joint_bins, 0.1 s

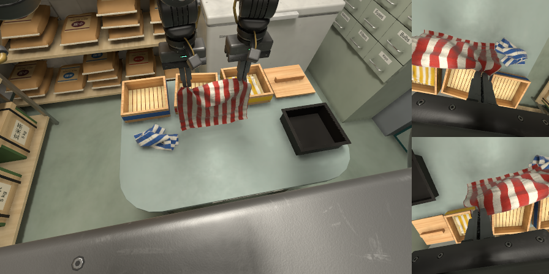R joints 114 25 -116 101 -70 18 -15, 532 -199 269, -1 0 -100, 0 100 0, 2. L joints 111 -8 -111 77 -71 26 -5, 533 -32 269, 0 0 -100, 0 100 0, 2. Torso joints 799. Camera 115 -12 677, 48 -9 -87, -18 -98 0

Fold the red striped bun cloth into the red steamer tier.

130 128 129 128 127 130 128 0 131 128 127 128 129 131 129 4 128
